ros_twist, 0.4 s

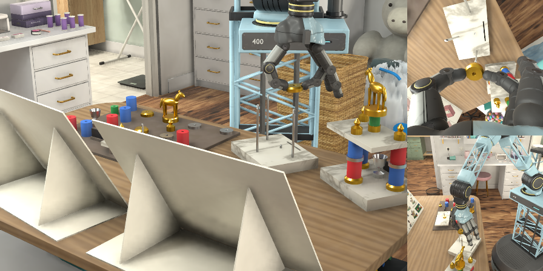R 755 50 209, 2 -4 -100, -26 97 -5, 33, tips 0 -31 159, 30 98 175, 0 26 159, -30 99 175. Camera 2351 1 659, -94 -10 -34, -10 99 -2

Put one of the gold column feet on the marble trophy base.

twist: {linear: {x: 0.001, y: 0.003, z: -0.075}, angular: {x: -0.01, y: 0.00, z: 0.00}}
gripper: {position: 0.018}
thumb: {thumb_x: 0.000, thumb_y: 0.000, thumb_z: -0.003}
index: {index_x: 0.000, index_y: -0.003, index_z: 0.000}
middle: {middle_x: 0.000, middle_y: 0.000, middle_z: 0.000}
ring: {ring_x: 0.000, ring_y: -0.003, ring_z: 0.000}
